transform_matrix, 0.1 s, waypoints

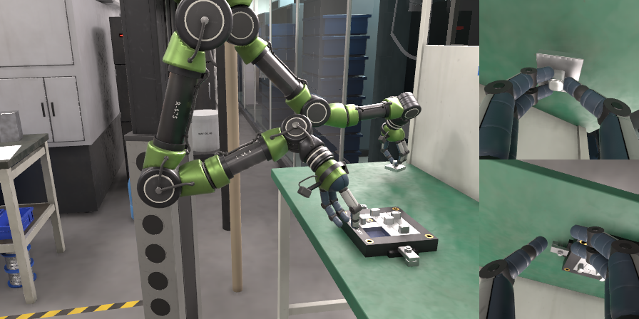R 407 -219 132, 38 0 -93, -53 82 -21, 27, tips 0 -23 146, 12 22 147, -12 22 147. L 645 454 75, 18 7 -98, -70 71 -8, 9, tips 0 12 144, 12 -14 145, -12 -14 146. Base. Camera 310 -1100 549, -17 94 -29, 99 17 -2
right matrix: -0.758 -0.532 0.377 0.407 -0.574 0.819 0.002 -0.219 -0.310 -0.214 -0.926 0.132; gripper: 0.027; thumb: 0.000 -0.023 0.146; index: 0.012 0.022 0.147; middle: -0.012 0.022 0.147
left matrix: -0.696 -0.696 0.178 0.645 -0.697 0.714 0.067 0.454 -0.173 -0.077 -0.982 0.075; gripper: 0.009; thumb: 0.000 0.012 0.144; index: 0.012 -0.014 0.145; middle: -0.012 -0.014 0.146
base: 0.000 0.000 0.000

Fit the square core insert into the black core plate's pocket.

right matrix: -0.758 -0.532 0.377 0.407 -0.574 0.819 0.003 -0.219 -0.311 -0.214 -0.926 0.132; gripper: 0.028; thumb: 0.000 -0.022 0.145
left matrix: -0.695 -0.696 0.178 0.642 -0.697 0.714 0.067 0.444 -0.174 -0.077 -0.982 0.079; gripper: 0.000; thumb: 0.000 -0.015 0.127; index: 0.012 0.007 0.136; middle: -0.012 0.008 0.135
